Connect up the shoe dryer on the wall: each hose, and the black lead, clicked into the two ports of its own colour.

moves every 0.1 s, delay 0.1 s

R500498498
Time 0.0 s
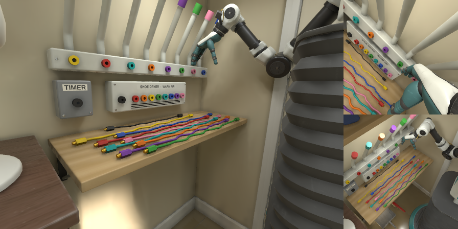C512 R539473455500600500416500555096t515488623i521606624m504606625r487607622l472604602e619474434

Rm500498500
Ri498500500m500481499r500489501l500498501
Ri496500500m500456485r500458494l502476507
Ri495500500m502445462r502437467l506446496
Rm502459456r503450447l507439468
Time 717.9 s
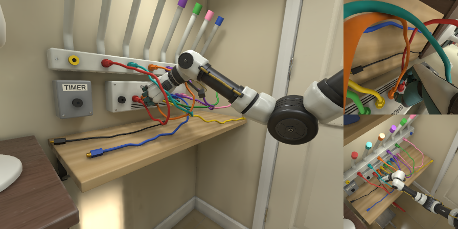C512 R479514411446528579443557441015t515525624i515568625m506544574r490540566l478539559e575515345

R498505508i500500501
R498502505i500500501
hold
hold
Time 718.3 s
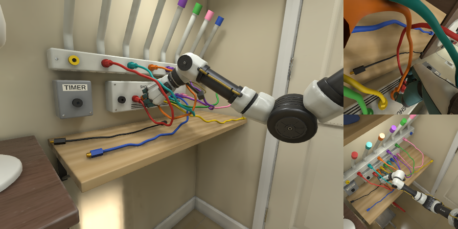C512 R479515413446528579443557441016t515525624i515569626m506544574r490540566l478539559e574515345

hold
hold
hold
hold
R501496499495501503500t500505500i500494500
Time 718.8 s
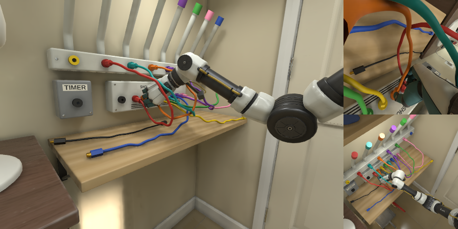C512 R479515413446528579443557441016t515525624i515569626m506544574r490540566l478539559e574515345

R503492497490502505500t501511498i502488497m500500499r500500499
R505490497484502508500t500504500i500495499m500499500r500500501
R504490497482501509500t501512497i502487496m500500499r500500499l501500499
R504491497481499511500t499497501i499503501m500500501r500500501l501500500
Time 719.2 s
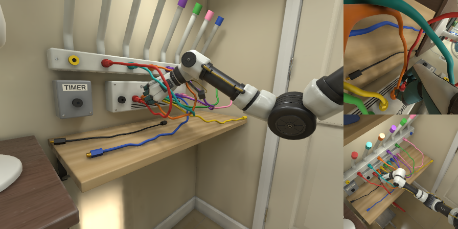C512 R480513412444538573437538432000t516536623i516557624m506544574r490540566l479539559e579513350

R502493498481499511500t500509497i501492497m500500498r500500499l500500499
R501497501482498511500t499494502i498507502m500500501r500500501l500500501
R499500503483498510500i499506502
R498503505486498509500i499507502m500500501
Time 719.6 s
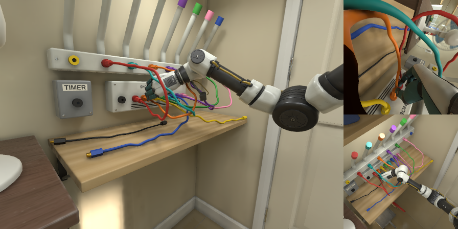C512 R480513412436545562435512425006t515532625i515562625m506544575r490540566l479539560e585509356

R498503505489499507500t500497500
R498503503494500504500
R499501502
hold
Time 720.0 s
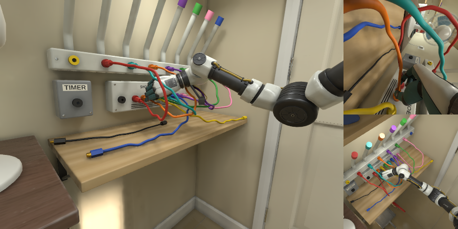C512 R479515414434547559435503424008t515530624i515563625m506544575r490540566l479539560e586508357

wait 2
Rt500505500i500496500
hold
Rt500505500i500495500
Rt500504500i501495500
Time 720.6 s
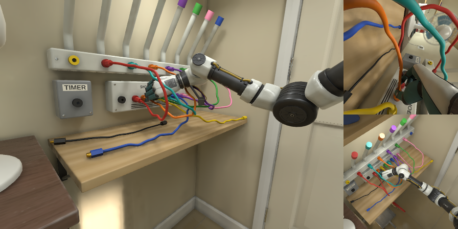C512 R479515414434547559435504424003t515534624i516560625m506544574r490540566l479539560e586508357

Rt500505500i501495500
Rt500505500i501495500
R500499499t500506500i501494500
Rt500508499i501493499
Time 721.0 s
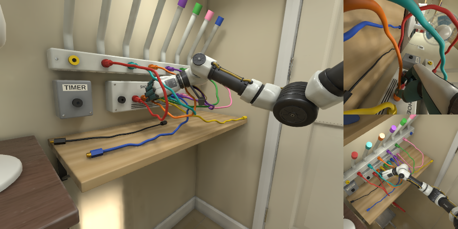C512 R479515414434547559435504424000t515535626i516556627m506544574r490540566l479539560e586508357

Rt500510497i501491497r500500499
R499499500t502524491i504478491m500500497r500500497l500500498
Rt503534485i506468484
Rt504537483i507465482m500500497r500500497l501500497
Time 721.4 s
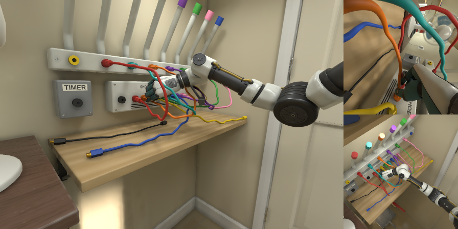C512 R479515414434547559435504424000t515536625i516555626m506544573r490540565l479539559e586508357

Rm500500497r500500497
Rm500500497r500500497l501501498
Rm500500497r500500497l500500498
Rm500500497r500500497l500500498
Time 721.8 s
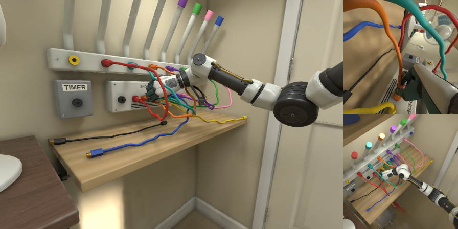C512 R479515414434547559435504424000t516537626i516554626m506544569r490540561l479540556e586508357

Rm500500497l500500498
R500498500m500500497r500501497l500501498
R501497502m500500497l500501498
R502496503l500501498
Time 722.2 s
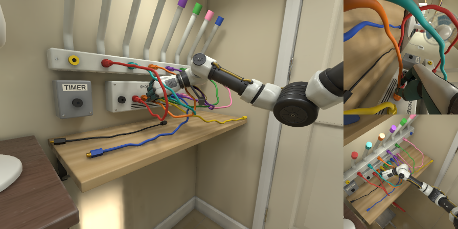C512 R479515414434547559435504424000t516537626i516554626m506544564r490541557l479541553e586508357

R502495504m500501498r499501499l500501498
R499495505
R496496506r500501499
R493496507r500501499
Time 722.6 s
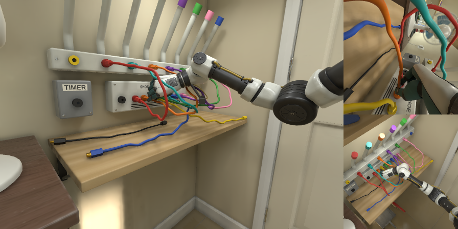C512 R479514415434547559435503424000t516537626i517554626m506545563r490542557l478542551e586507358

R492496508
R493497508r500501499
hold
R494498506
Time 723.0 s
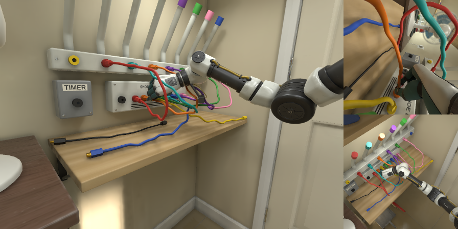C512 R479514416434547558435503424000t516537626i517554626m506545563r490543556l478542551e584506358

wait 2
R496498504t502532485i505470485m500500501r500500501l500500501
R497499503t500517493i502485493m500499505r500499504l501499503
R498499501t499500498i499503498m500501507r500498508l501498507
R499499500t499493499i499510499m500499509r500498505l500498505
Rt499492499i499510499r500500502
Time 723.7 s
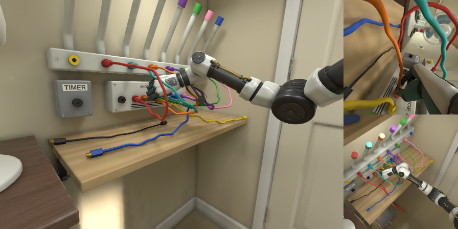C512 R479514416434547559435504424000t515537624i516557625m506545569r490541561l479540556e585507358

Rt500491500i499509500m500499504r500500502l500500502
Rt499493500i499503500
R501496497t500499501i500500501
R503496496t500502501r500500502l500500501
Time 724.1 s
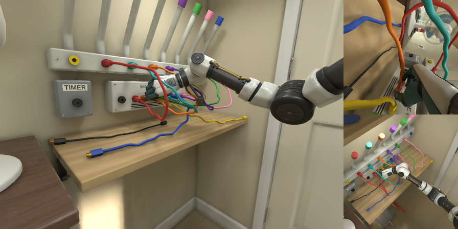C512 R478514416434547559435504424012t515527624i515565625m507544574r490541564l478539558e585506358

R504494494t500503500
R505490492i500499500
R504486489r500499501
R499486484500501498500
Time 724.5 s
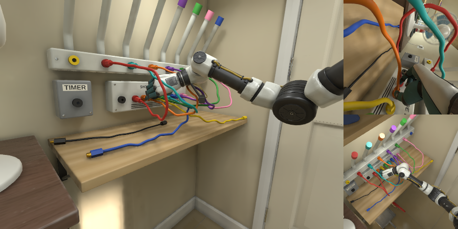C512 R480512414434547559435504424009t515530624i515564626m507544574r490541566l478539559e587507358

R492489480499502496500
R486494477499502495500l501500501
R485499479500502496500
R489503485500502497500
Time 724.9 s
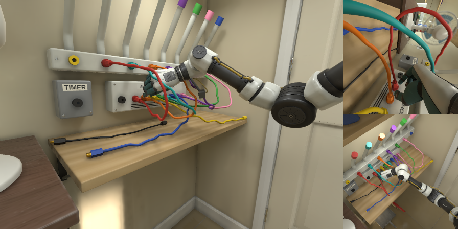C512 R476510407438550560433506426009t515530624i515564626m507544574r490540566l479539560e581510354

R493505491
R497504496
hold
hold
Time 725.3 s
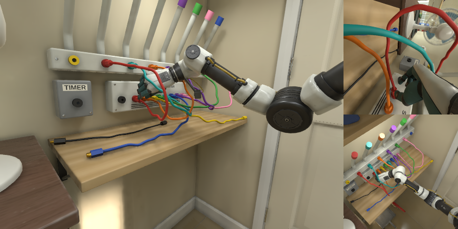C512 R474512405439552560433507426009t515530624i515564626m507544574r490540566l479539560e578511352

hold
R498504500500500501500i500497499
R496509503499500502500i500499499
R495511504
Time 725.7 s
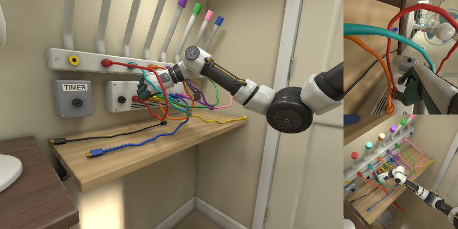C512 R473514406438551560433505426008t515530624i516562625m507544574r490540566l479539560e578511351

R496507504i500501500
hold
R499499500
hold
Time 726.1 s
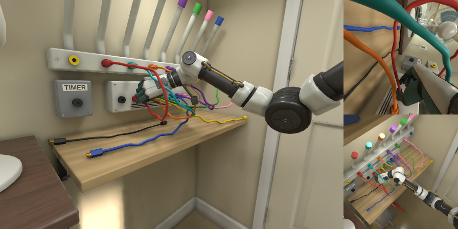C512 R472516407438551560433505426008t515530624i516563625m507544574r490540566l479539560e577511351

hold
R501498499
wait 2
Rt500504500i500497500
hold
Rt500504500i500497500
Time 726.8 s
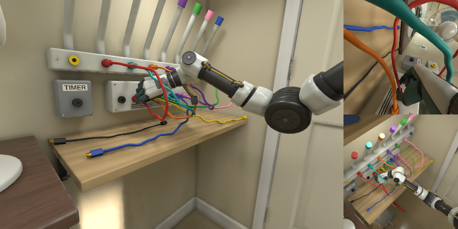C512 R472516407438551560433505426004t515533624i516561625m507544574r490540566l479539560e577511351

Rt500504500i500497500
Rt500504500i500497500
Rt500504500i500497500
Rt500505500i500496500
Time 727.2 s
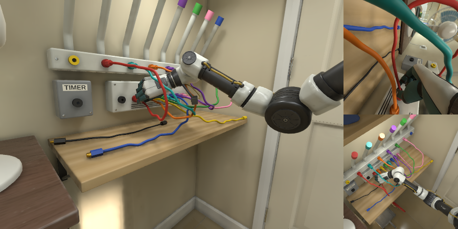C512 R472516407438551560433505426000t515535624i516558625m507544574r490540566l479539560e577511351

Rt500505500
Rt500506499i501496500
Rt500501499i501494500
hold
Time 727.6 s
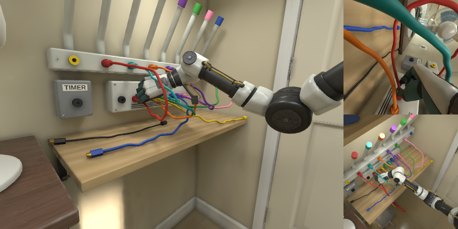C512 R472516407438551560433505426000t515536625i516556626m507544574r490540566l479539560e577511351

Rt501510497i501493497
Rt502523493i503482492m500500497r500500498l500500498
Rt504533486i506472485r500500497
Rt504534485i506468483m500500497l500500497
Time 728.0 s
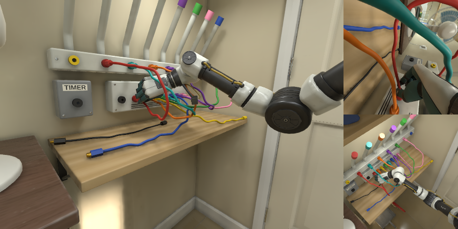C512 R472516407438551560433505426000t515538625i516556626m507544573r490540565l479539559e577511351

Rm500500497r500500497
Rt504532484m500500497r500500497l501500498
Ri506468483m500500497r500500497l501501498
R499498498m500500497r500500497l501501498
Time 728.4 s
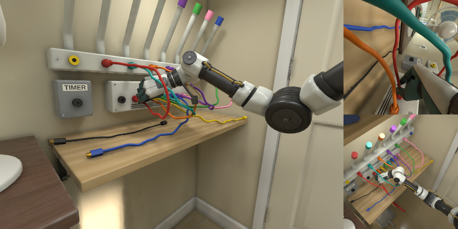C512 R472516407438551560432505426000t516540624i516556626m507544568r491540561l479540556e577511351

R500496499m500500497r500500497l500500498
R500494500m500500497l500500498
R500493500m500500497r499501498l500500498
R499493501l500501498
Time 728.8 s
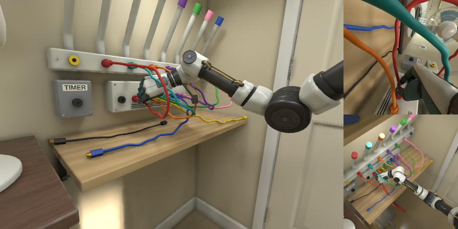C512 R472515407438551560433505426000t516540624i516556626m507544565r491540558l479540553e576510352

R497494503m500501498r500501498
R495495505r500501499
R494496508r500501499l500501499
R494496509r499502499
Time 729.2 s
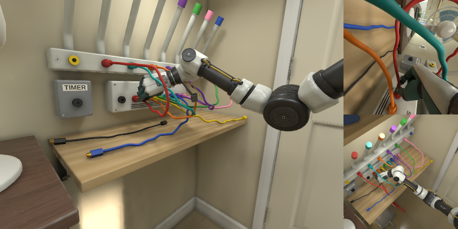C512 R472514408438552559433505426000t516540624i517556626m507545563r490541557l478542551e575509352

R494497508
R494497508501501501500
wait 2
R494498508
R495498509
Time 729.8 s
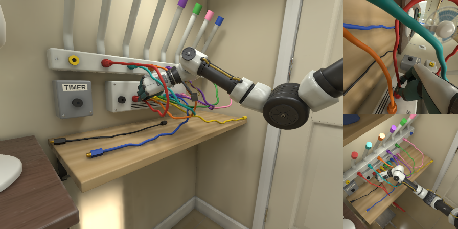C512 R472514408438552559433504426000t517540624i517555626m507545563r490542556l478542551e575509352

R495498510
hold
hold
hold
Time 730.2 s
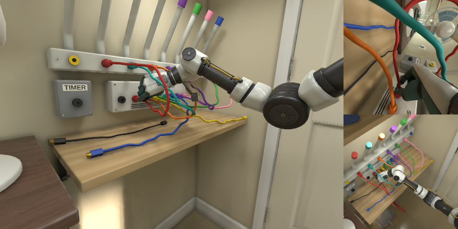C512 R472514408438552558434504425000t517540624i517555626m507545563r490542556l478542551e575509353

R496498507t502531485i505469483r500501500
R497498505t501522490i503478489m500499502r500500502l500499501
R499499502t499504497i500494496m500499506r500499503l501499502
R499499501t498491500i498506499m500498508r500498508l501498507
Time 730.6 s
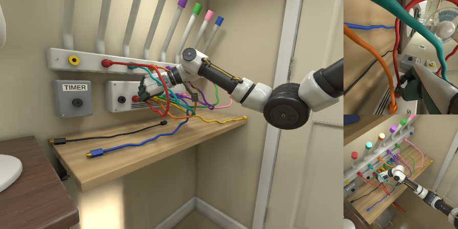C512 R472514408438552559433504426000t516540623i517557625m507544567r490542558l478541553e576509353

R500498500t499489501i498508500m500500508r500499505l501498506
Rt499488501i498508500
Rt500495501i498507501m500500502r500500502l500500502
Rt500499500i499503500m499500502l500500502
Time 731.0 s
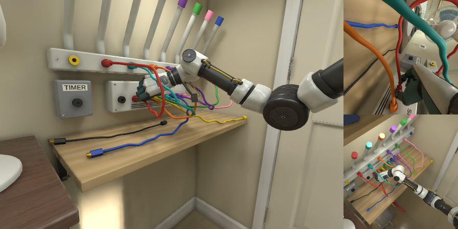C512 R472514409438551560433505426011t515529625i515565625m507544573r490541564l479539558e576509353

R502497495i500500501r500500502
R503496492i500498500m500500501
R505493489t500501500r500499501
R506490490
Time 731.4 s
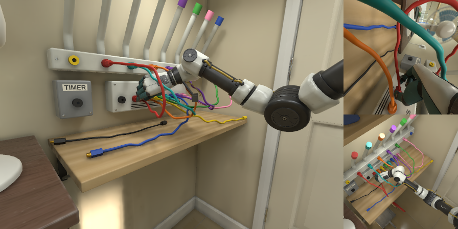C512 R473513407438551560432505426009t515529624i515564626m506544574r490541565l479539560e577510352

R505491493
R503494496
hold
hold
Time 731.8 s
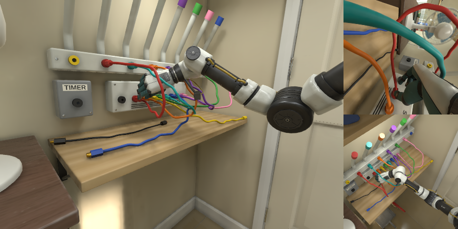C512 R474512405438551560432505426008t515530625i515564625m507544574r490540566l479539560e579511352

hold
R502497499500502500500t500498500i500502500
R502497501499504499500
R503497502498506498500
R503497504498507497500
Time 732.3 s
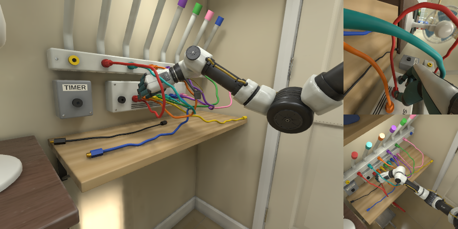C512 R475511406443554562429504430011t515528625i515565625m507544574r490540566l479539560e578511352

R505496506497509496500
R508495507497510496500
R516493510497512495500
R525488511497512495500
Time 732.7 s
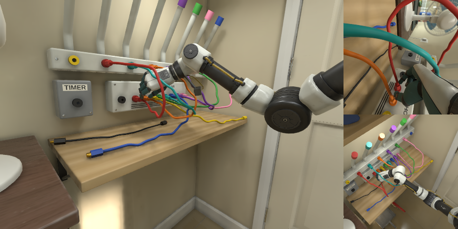C512 R478511409452558566422506438011t515528625i515566625m507544574r490540566l479539560e577511351

R531476507500507495500
R532462499503502497500
R527453489505497497500
R521449482506495496500
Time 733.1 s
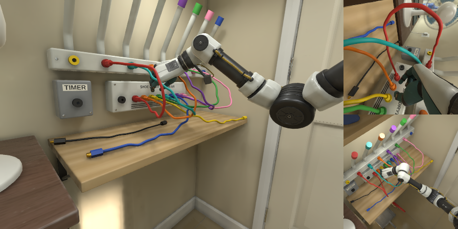C512 R489499410459559569419511443011t515528625i515566625m507544574r490540566l479539560e585507357

R513448477507493495500
R508448474507493495500
R504450473506491495500
R503454474505491496500
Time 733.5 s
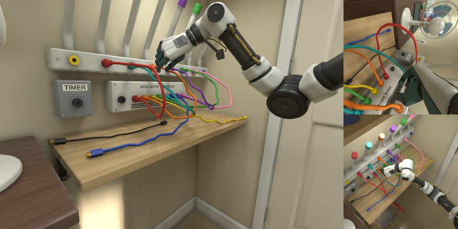C512 R493479400455556570427522435011t515528625i515566625m507544574r490540566l479539560e580502360

R503464479503493497500
R505475484500496498500
R508488486495502499500
R511495486489507500500
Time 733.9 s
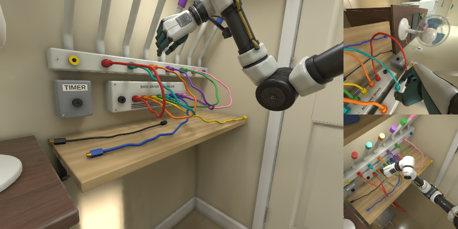C512 R494471394454558568429522433011t515528625i515566625m507544574r490540566l479539560e575498361

R508502482484510501500
R503505477482511501500
R494506470481510502500
R487504462481509503500
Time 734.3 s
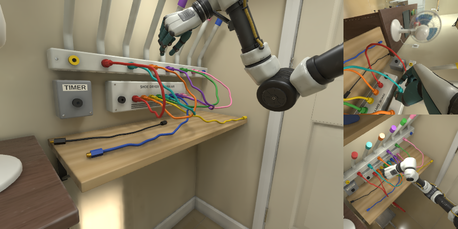C512 R495474385461572558420506440011t515528625i515566625m507544574r490540566l479539560e574500360

R480501454480507504500
R476497449480506503500
R474495446480506503500
R475493446480506502500
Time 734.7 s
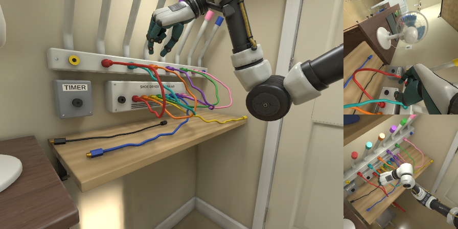C512 R487474369462582544416489447011t515528625i515566625m507544574r490540566l479539560e558504346

R478495449480507502500
R480495454480507501500
R482499460480508500500
R483500465480509500500
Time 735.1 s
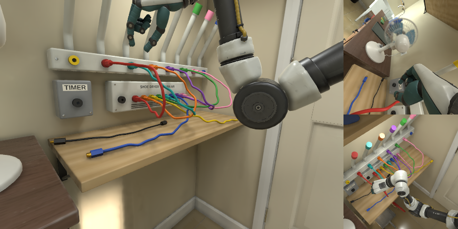C512 R478473349464591522411474461011t515528625i515566625m507544574r490540566l479539560e545504330

R485503470481510499500
R486505474482511499500
R488507478482512499500
R489509482482512499500
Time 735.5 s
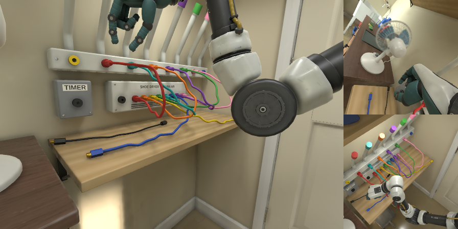C512 R472476340466594505407468482011t515528625i515566625m507544574r490540566l479539560e540505318

R489510486483513499500
R489513490484513498500
R490514492484514498500
R491515494484514498500
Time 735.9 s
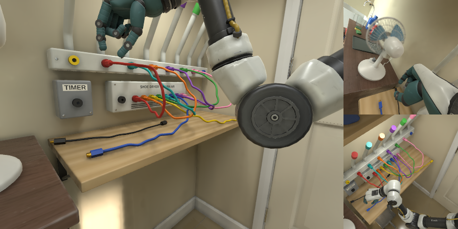C512 R468481336468594490405468505011t515528625i515566625m507544574r490540566l479539560e541507312

R491516496484515499500
R491519497485515499500
R491520499485516499500
R492521500485515499500
